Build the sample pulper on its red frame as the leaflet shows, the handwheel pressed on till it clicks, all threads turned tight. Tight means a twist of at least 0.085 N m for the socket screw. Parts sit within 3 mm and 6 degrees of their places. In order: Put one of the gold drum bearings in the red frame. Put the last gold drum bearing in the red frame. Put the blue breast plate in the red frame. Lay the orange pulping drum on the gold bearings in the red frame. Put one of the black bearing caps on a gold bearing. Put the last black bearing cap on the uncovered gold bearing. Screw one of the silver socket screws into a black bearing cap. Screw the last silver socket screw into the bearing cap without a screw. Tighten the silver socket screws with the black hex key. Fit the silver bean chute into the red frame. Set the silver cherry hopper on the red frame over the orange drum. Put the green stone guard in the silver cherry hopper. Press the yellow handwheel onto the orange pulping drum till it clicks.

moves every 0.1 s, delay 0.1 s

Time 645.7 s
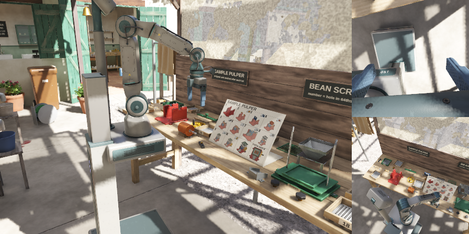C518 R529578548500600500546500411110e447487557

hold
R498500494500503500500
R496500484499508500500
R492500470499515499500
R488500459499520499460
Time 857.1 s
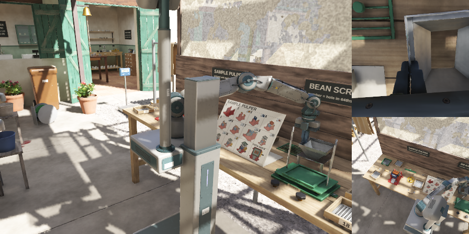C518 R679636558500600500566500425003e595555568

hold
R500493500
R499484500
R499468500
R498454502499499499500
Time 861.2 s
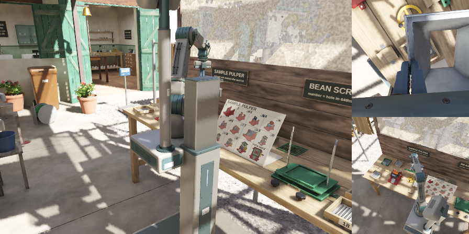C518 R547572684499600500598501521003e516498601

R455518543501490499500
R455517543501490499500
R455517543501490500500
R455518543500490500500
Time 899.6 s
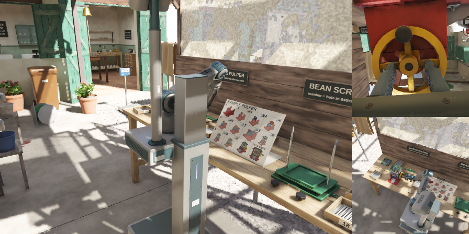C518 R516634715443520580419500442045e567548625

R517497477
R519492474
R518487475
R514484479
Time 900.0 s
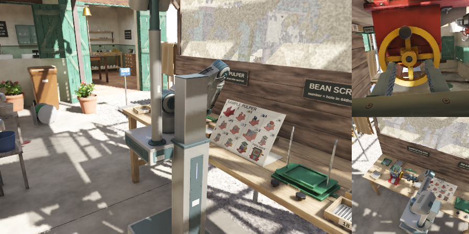C518 R522633707443520580419500442045e569544619

R511484484e501485482
R506490492
R502496497
hold
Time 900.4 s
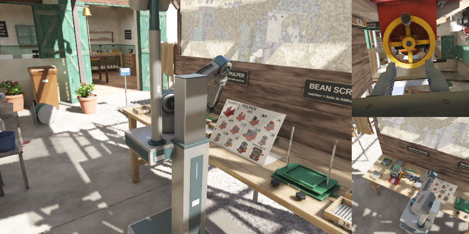C518 R527627700443520580419500442045e569538612

hold
R500500500
hold
hold
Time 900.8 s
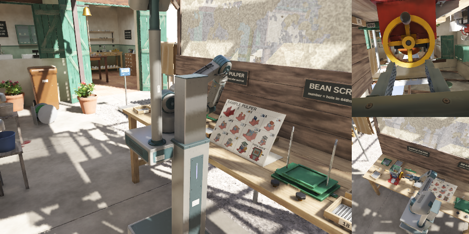C518 R527627700443520580419500442045e569538612

hold
hold
hold
hold
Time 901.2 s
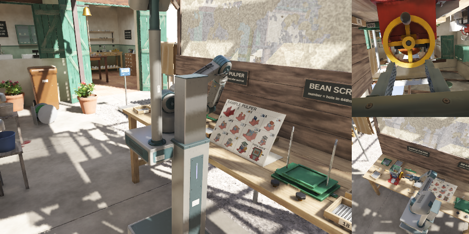C518 R527627700443520580419500442045e569538612

hold
hold
hold
hold
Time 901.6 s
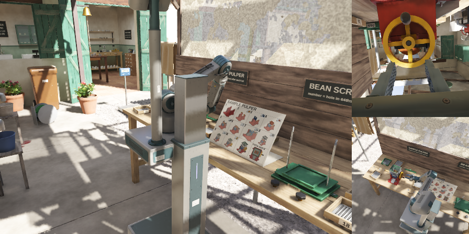C518 R527627700443520580419500442045e569538612

done
